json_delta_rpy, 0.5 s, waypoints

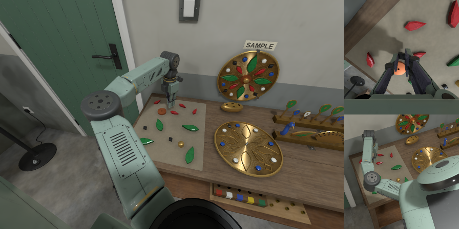R 758 282 829, 1 0 -100, -43 -90 -1, 15. Base. Camera 231 34 1305, 65 29 -70, 41 -91 0

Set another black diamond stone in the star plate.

{"arm": {"position": {"x": -1.0, "y": -202.8, "z": 7.5}, "rotation": {"roll": -0.2, "pitch": 0.4, "yaw": -22.4}, "grip": 0.08}, "base": {"forward": -0.2, "left": -0.3, "turn_left": 0.0}}
